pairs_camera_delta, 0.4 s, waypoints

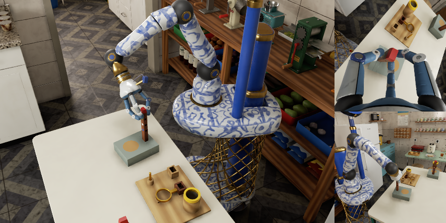R -100 13 1314, 45 89 1, -80 40 -45, 27, tips 0 -24 147, 16 12 146, -16 12 146. Base. Camera 995, 0 -79 -62

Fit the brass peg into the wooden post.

position x=+0 y=+0 z=+0 grip=+10 thumb thumb_x=+0 thumb_y=-3 thumb_z=+0 index index_x=+7 index_y=+1 index_z=+0 middle middle_x=-6 middle_y=+2 middle_z=+1 | base forward=+0 left=+0 turn_left=+0.0
